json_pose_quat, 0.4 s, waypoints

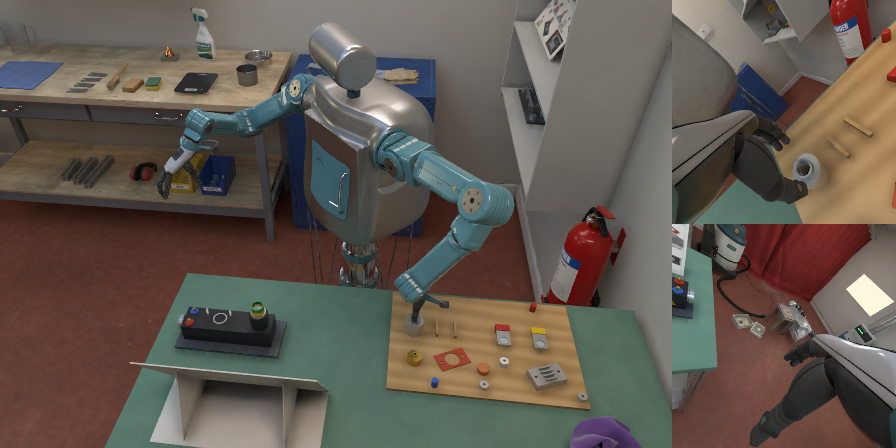R 472 -315 249, 0 0 -100, 100 0 0, 96, tips 15 -12 123, 21 106 124, 4 106 125. L 101 404 103, 0 0 -100, 71 70 0, 59, tips 15 -10 124, 24 -84 126, 7 -84 125. Base. Camera 866 1157 1283, -43 -64 -64, -83 56 -1
{"right": {"position": [0.472, -0.315, 0.249], "rotation": [0.000, 0.707, 0.707, 0.000], "gripper": 0.096, "thumb": [0.015, -0.012, 0.123], "index": [0.021, 0.106, 0.124], "middle": [0.004, 0.106, 0.125]}, "left": {"position": [0.101, 0.404, 0.103], "rotation": [0.001, 0.387, 0.922, 0.001], "gripper": 0.059, "thumb": [0.015, -0.010, 0.124], "index": [0.024, -0.084, 0.126], "middle": [0.007, -0.084, 0.125]}, "base": [0.000, 0.000, 0.000]}

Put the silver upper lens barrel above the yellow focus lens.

{"left": {"position": [0.102, 0.404, 0.051]}}
